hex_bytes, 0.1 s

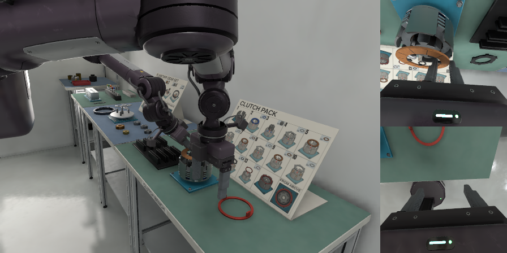R 56 332 528, 0 100 0, 58 0 -82, 88. L 11 379 846, 55 75 36, -54 0 84, 25. Base. Camera 495, 1 33 94, 100 -3 0

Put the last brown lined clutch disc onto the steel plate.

80080080080080080032A80B80181D800800800FF3800800800
